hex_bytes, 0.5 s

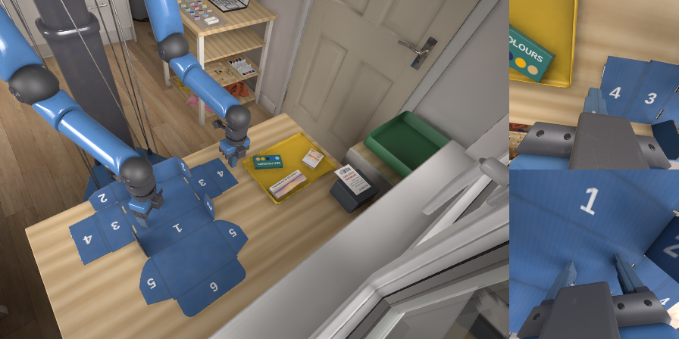R -214 819 413, 1 100 0, -30 0 -96, 69. L 29 794 622, -1 100 0, -80 -1 -60, 0. Base. Camera 834, 11 79 60, 99 -14 0

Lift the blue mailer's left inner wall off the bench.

80080080080080080041D80C7F7945800800800FEB800800800
